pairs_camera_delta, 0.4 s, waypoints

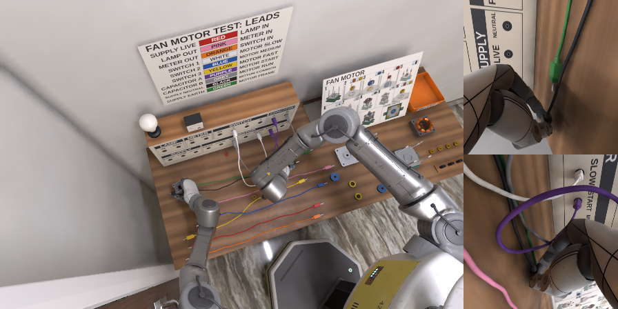R 256 41 1223, 72 1 69, -30 -89 33, 0, tips 17 42 135, 17 64 136, 7 47 72, -11 44 63. L -228 158 1179, -74 27 62, 6 94 -33, 0, tips 17 -40 134, 18 -62 135, 7 -47 72, -11 -45 63. Base. Camera 1187, -1 -33 -94

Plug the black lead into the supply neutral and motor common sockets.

R: position x=-1 y=+2 z=-35 rotation rx=-1.4 ry=-2.2 rz=-13.3 thumb thumb_x=+2 thumb_y=+16 thumb_z=-6 index index_x=+4 index_y=-18 index_z=-6 middle middle_x=+0 middle_y=+1 middle_z=-4 ring ring_x=-1 ring_y=+2 ring_z=-3 | L: position x=+11 y=-23 z=-53 rotation rx=-1.3 ry=+1.5 rz=+6.3 grip=+1 thumb thumb_x=+3 thumb_y=-27 thumb_z=-12 index index_x=+5 index_y=+26 index_z=-12 middle middle_x=+0 middle_y=-1 middle_z=-3 ring ring_x=+0 ring_y=-2 ring_z=-3
